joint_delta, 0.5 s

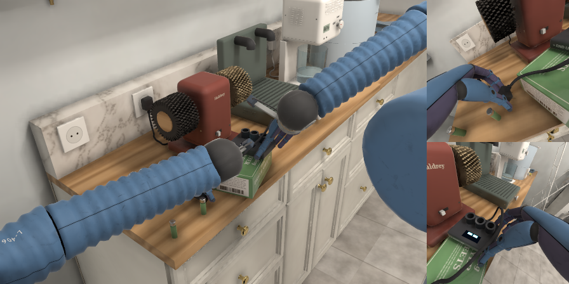R joints -17 123 27 140 65 -87 164, 576 -385 85, 48 8 -88, 14 -99 -1, 83, tips 15 -10 141, 23 89 142, 6 89 143, -10 83 137. L joints 104 17 -92 118 47 -85 114, 628 -182 33, 13 -30 -94, -99 -9 -11, 38, tips 14 -16 145, 23 -68 143, 7 -70 142, -10 -63 138. Torso joints 231. Camera 90 355 636, 58 -63 -52, -76 -65 -5

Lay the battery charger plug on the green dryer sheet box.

R516482487504479513461485t500518505i499488499m500493499r500500500 L519484514487537455502485t501485500i498513496m500507497r500500500
